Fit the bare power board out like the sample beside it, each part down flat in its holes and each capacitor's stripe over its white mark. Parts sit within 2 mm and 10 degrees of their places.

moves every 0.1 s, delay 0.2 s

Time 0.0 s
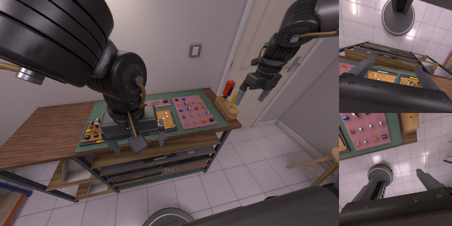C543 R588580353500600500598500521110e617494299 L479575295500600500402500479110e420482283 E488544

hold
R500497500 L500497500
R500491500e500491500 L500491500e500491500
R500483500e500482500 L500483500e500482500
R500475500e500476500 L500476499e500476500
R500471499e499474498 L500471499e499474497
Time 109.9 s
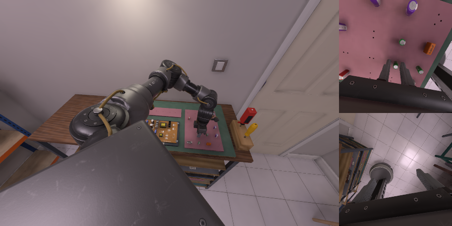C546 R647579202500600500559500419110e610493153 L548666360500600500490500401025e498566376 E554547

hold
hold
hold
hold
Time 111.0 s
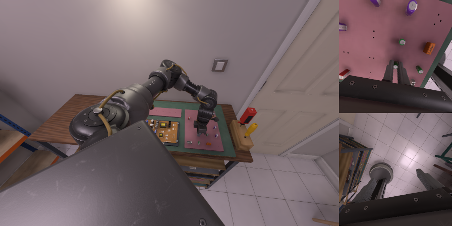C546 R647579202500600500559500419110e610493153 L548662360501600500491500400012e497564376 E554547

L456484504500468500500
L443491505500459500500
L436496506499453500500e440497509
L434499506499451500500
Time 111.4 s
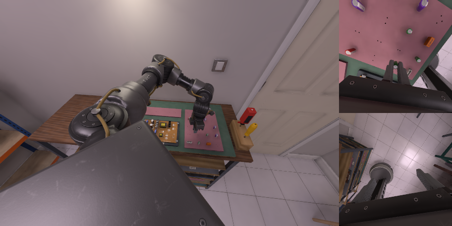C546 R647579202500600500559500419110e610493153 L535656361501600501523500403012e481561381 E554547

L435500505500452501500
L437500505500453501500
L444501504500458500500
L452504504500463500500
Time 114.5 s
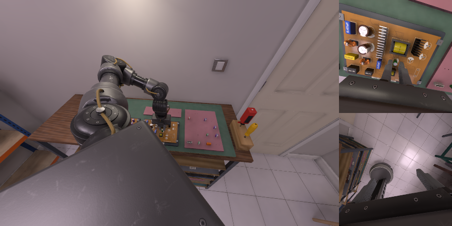C546 R647579202500600500559500419110e610493153 L489657364500600500600500493018e437560378 E554547

L555493480500459501507
L564497476499452501500e578501509
L568499475499448500500e583499502
L569500474500446500500e582499496
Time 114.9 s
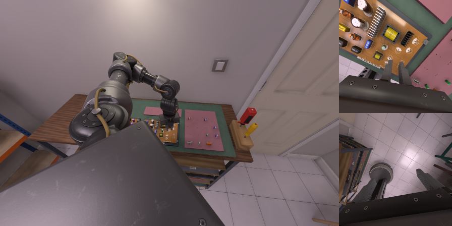C546 R647579202500600500559500419110e610493153 L506652358500600500593500536018e460560382 E554547

L565501475500449500500e576497490
L558504477500454500500e567496486
L549508482500461499500e553502485
L537513487500471499500e539508486
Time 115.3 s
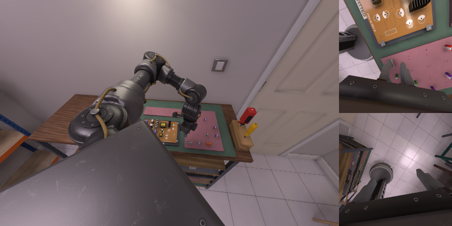C546 R647579202500600500559500419110e610493153 L532653348500600500547500588025e491559379 E554547

L524516491500480499500e524512490
L512516496500490500500e512513494
L503512499
L500506500
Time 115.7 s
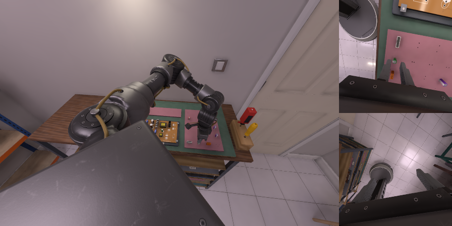C546 R647579202500600500559500419110e609493153 L546659343500600500511500599025e503562375 E554547

L500502500500500499500
hold
hold
L500508500
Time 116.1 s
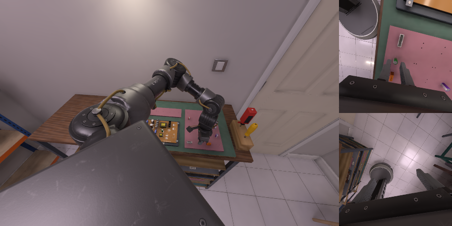C546 R647579202500600500559500419110e610493153 L547660343500600500510500599025e503564374 E554547

L500515500
L499516500
L499510500
L500505500
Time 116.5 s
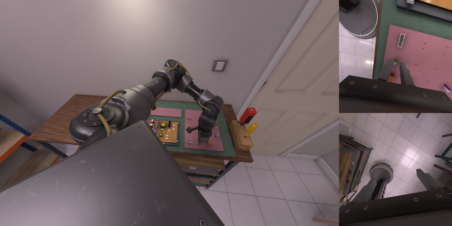C546 R647579202500600500559500419110e610493153 L547665343500600500510500599025e503567374 E554547

hold
hold
L500500499500500500475
hold
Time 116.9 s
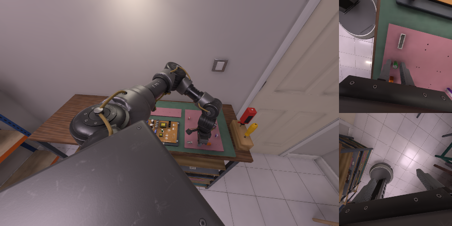C546 R647579202500600500559500419110e610493153 L547666343500600500510500599025e503568374 E554547

L500500500
hold
hold
hold
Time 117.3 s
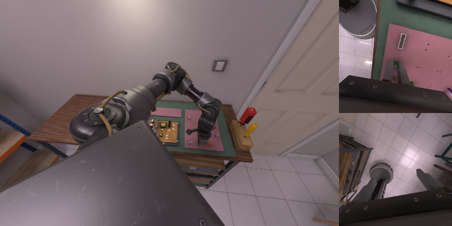C546 R647579202500600500559500419110e610493153 L547666343500600500510500599012e503568374 E554547

L499489500
L496479501
L486474504
L471478508
L454485514e456485516
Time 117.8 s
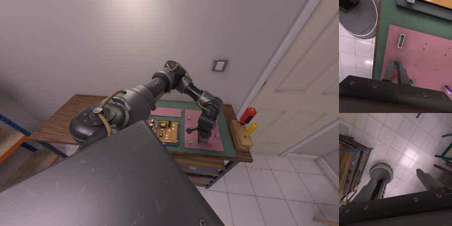C546 R647579202500600500559500419110e610493153 L545660344500600500510500599012e500564375 E554547

L441492518
L434497519
L432499519
L437501518
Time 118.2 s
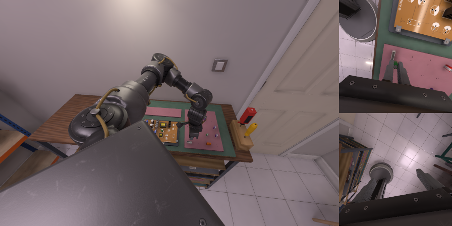C546 R647579202500600500559500419110e610493153 L524656350501600500510500599012e479560381 E554547

L446503515
L457507512
L467509510
L479512507
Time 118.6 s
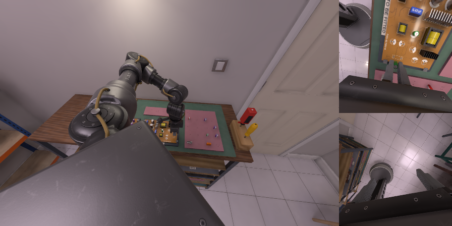C546 R647579202500600500559500419110e610493153 L504656355501600500510500599012e454560381 E554547

L490512504
L497508501
hold
hold
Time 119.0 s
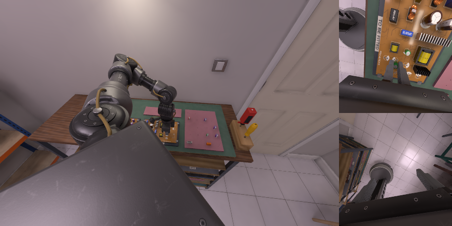C546 R647579202500600500559500419110e610493153 L496661358500600500510500599012e448562380 E554547

hold
hold
L500501500
L501503500
L501506500
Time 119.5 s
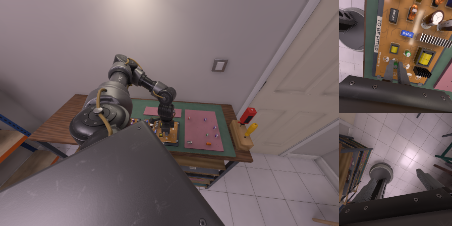C546 R647579202500600500559500419110e610493153 L496661358500600500510500599012e448562380 E554547

L500508499
L499506499
hold
hold
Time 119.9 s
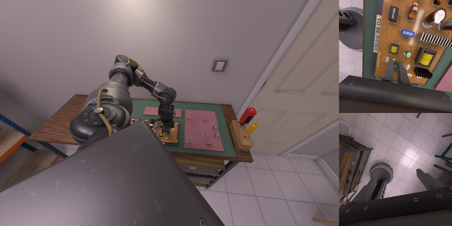C546 R647579202500600500559500419110e610493153 L496662358500600501510499599012e448563381 E554547

hold
L499501499
L499497499
L499496500
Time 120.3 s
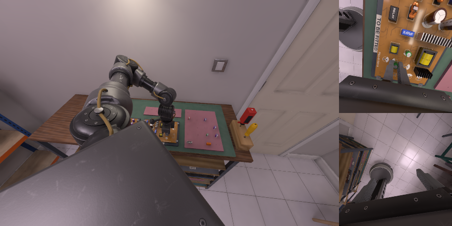C546 R647579202500600500559500419110e610493153 L496662358501600500510500599012e448563381 E554547

hold
hold
hold
hold
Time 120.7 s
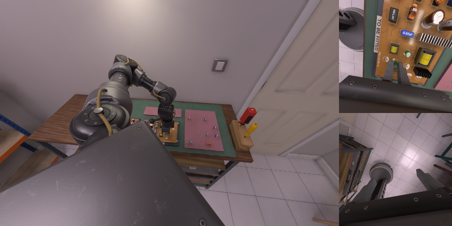C546 R647579202500600500559500419110e610493153 L496661358500600500510500599012e448562380 E554547

L500501500
L500502500
L500505500e503499501
L500508499
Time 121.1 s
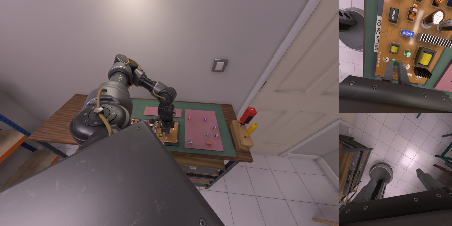C546 R647579202500600500559500419110e610493153 L496662358500600500510500599012e448562380 E554547

L500506500
hold
L499500500
hold
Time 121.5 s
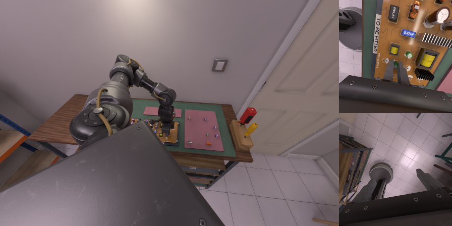C546 R647579202500600500559500419110e610493153 L496664358500600500510500599012e449562380 E554547

hold
L500500500500500500510
L500500500500500500506
hold
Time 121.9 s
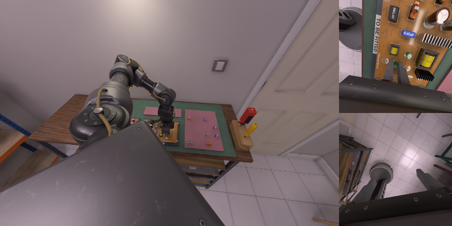C546 R647579202500600500559500419110e610493153 L496664358500600500510500599015e449562380 E554547

hold
hold
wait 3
L503491500
L508482500
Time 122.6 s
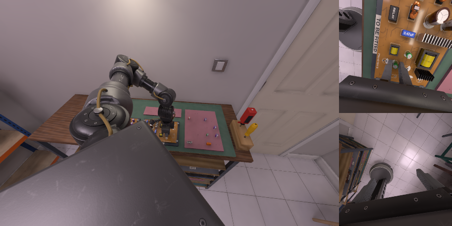C546 R647579202500600500559500419110e610493153 L496664358500600500510500599018e449562380 E554547

L522478500
L537481499
L554488500
L564494500500500501507
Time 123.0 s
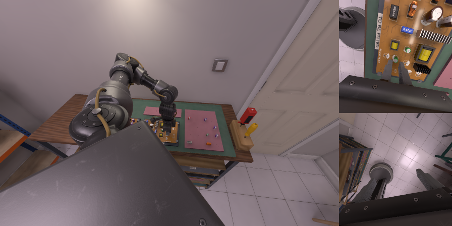C546 R647579202500600500559500419110e610493153 L504656358501600500510500599018e456560382 E554547

L569498500e568496498
L570499500
L568500500
L565500499
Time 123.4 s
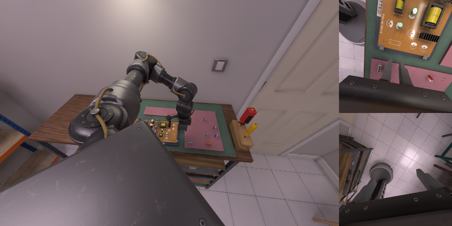C546 R647579202500600500559500419110e610493153 L526655358500600500510500599025e481559381 E554547

L559501500
L552503500
L541507500
L532509500
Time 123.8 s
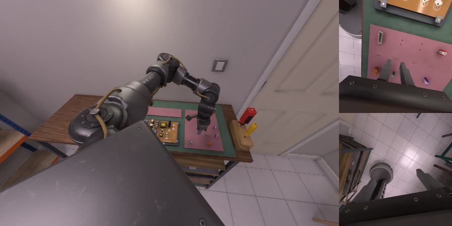C546 R647579202500600500559500419110e610493153 L554656358499600500510500599025e502560375 E554547

L519511500e519504490
L509511500
L502507500
hold
